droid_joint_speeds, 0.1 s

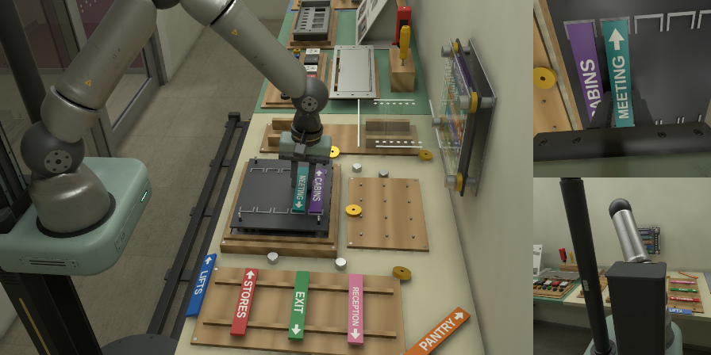R joints -36 39 -21 103 21 47 93, 504 177 62, -10 0 -99, -99 -1 10, 25. Torso joints 539. Base. Camera 609 -786 786, -15 79 -59, 99 14 -7

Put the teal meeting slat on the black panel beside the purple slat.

[-0.07, -0.14, -0.01, 0.27, 0.03, -0.44, -0.03, 1.00, 0.000, 0.000, 0.000, 0.00]
